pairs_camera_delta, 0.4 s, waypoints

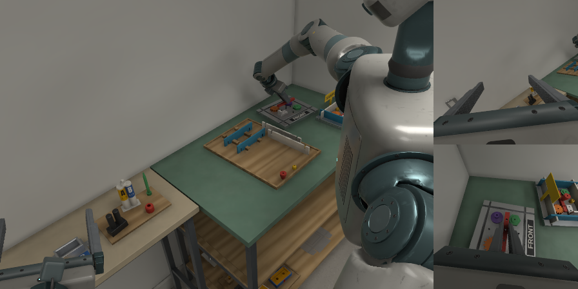R 344 -222 1655, 57 39 73, 59 43 -69, 13. L -301 139 593, -39 -45 80, 91 -4 42, 128. Base. Camera 901, -9 -80 -59

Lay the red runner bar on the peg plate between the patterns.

R: position x=+3 y=+4 z=+10 rotation rx=+0.4 ry=+0.6 rz=+0.6 grip=-5 | L: position x=+0 y=+0 z=+0 rotation rx=+0.1 ry=+0.0 rz=+0.1 | base forward=+0 left=+0 turn_left=+0.0
